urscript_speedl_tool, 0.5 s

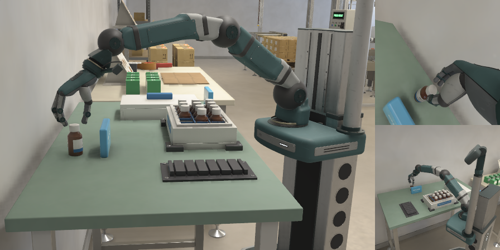R -305 294 1143, 0 100 0, -91 0 -42, 37, tips 15 21 124, 21 73 126, 4 72 125. Base. Camera 393, 0 26 97, 100 -2 0

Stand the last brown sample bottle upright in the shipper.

speedl(in_tool([0.000, -0.002, 0.024, 0.00, 0.00, 0.00]), a=5)
rq_move(208)
set_thumb([0.000, 0.017, 0.000])
set_index([0.000, -0.024, 0.000])
set_middle([0.000, -0.019, 0.000])
set_base([0.000, 0.000, 0.000])
